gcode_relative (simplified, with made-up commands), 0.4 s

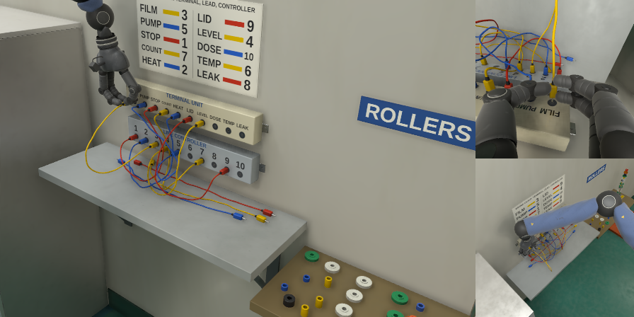R 909 78 214, 15 -12 -98, -20 97 -15, 4, tips 0 -17 159, 15 7 161, -15 12 160. Base. Camera 162 -1105 697, 66 61 -43, 70 -72 5

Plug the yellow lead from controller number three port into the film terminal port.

G91 G1 X7.9 Y1.0 Z-2.2 A0.0 B0.0 C0.0 S0.0
